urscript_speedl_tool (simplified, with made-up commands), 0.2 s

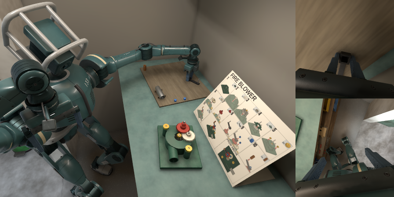R -252 430 319, -1 100 0, -72 0 -69, 110. L 289 710 1006, 0 100 -1, 68 1 74, 30. Base. Camera 733, 0 67 75, 100 -1 0

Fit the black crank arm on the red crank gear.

right: speedl(in_tool([0.000, 0.000, 0.000, 0.00, 0.00, 0.00]), a=5)
right: rq_move(0)
left: speedl(in_tool([0.000, 0.000, 0.000, 0.00, 0.00, 0.00]), a=5)
left: rq_move(255)
set_base([0.000, 0.000, 0.00])
